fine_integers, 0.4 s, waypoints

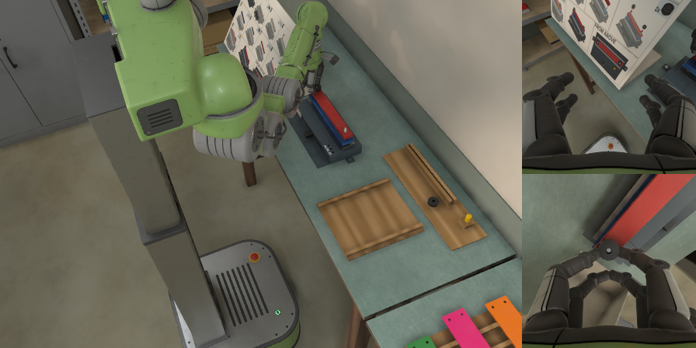R 453 259 957, 0 1 -100, -73 -68 0, 20, tips 18 -18 146, 18 19 146, -18 5 141, -18 -5 141. L 253 307 955, 51 60 -62, 77 -64 0, 101, tips 18 59 146, 18 -58 147, -18 -58 146, -18 59 147. Base. Camera -43 -822 1999, 16 60 -78, 93 -36 -8
45318,25857,95669,-28764,12531,104,2046,1781,-1794,14591,1842,1851,14633,-1842,518,14138,-1842,-484,14137,25343,30738,95526,-22936,-10723,-11188,10107,1842,5869,14640,1842,-5838,14668,-1842,-5844,14637,-1842,5879,14712,0,0,0

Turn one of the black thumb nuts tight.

45945,25848,95689,-27093,15901,48,480,1858,794,13291,1642,-1974,12530,-1842,-1641,12874,-1842,1705,12885,25388,30727,95523,-22924,-10712,-11192,10122,1842,5831,14611,1842,-5834,14638,-1842,-5849,14640,-1842,5874,14718,9,-6,-1
